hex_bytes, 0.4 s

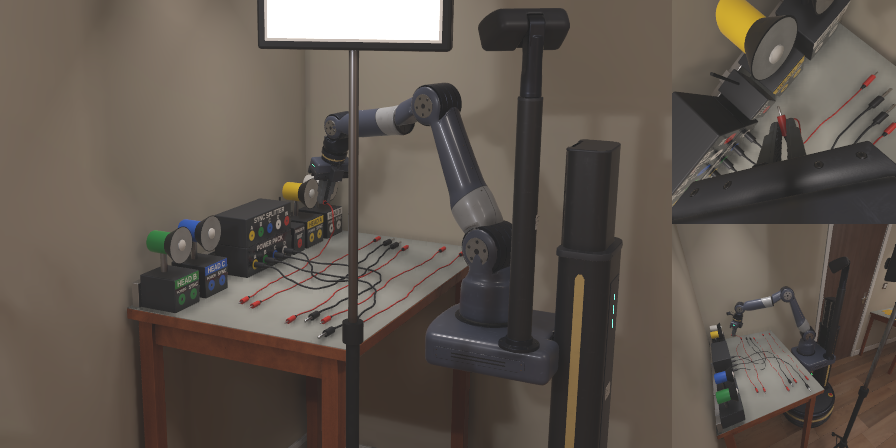R -34 604 2665, -21 94 27, 87 5 50, 10. Base. Camera 1563, 0 25 97, 100 0 0

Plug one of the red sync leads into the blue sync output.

4BF37372194579E2F1FF2800800800
